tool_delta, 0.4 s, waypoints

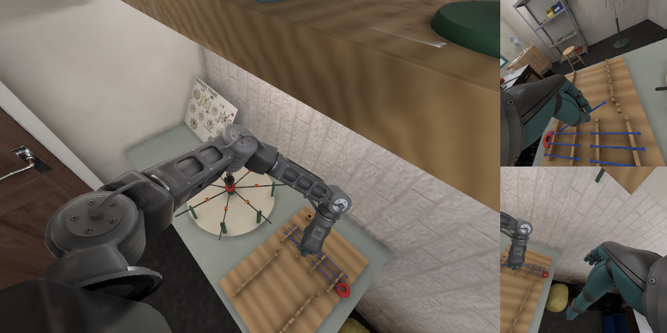R 205 340 -41, 0 100 0, 92 0 40, 96, tips 15 -12 123, 21 106 124, 4 106 125, -13 107 122. L 188 741 234, -7 100 4, 46 0 89, 0, tips 15 -38 125, 24 -53 126, 6 -53 126, -10 -40 61. Base. Camera 1641, 0 78 63, 100 0 0

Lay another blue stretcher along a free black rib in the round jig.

R500500500500500500500 L629566484507512451501t501494499i499502499m500503499r500500501
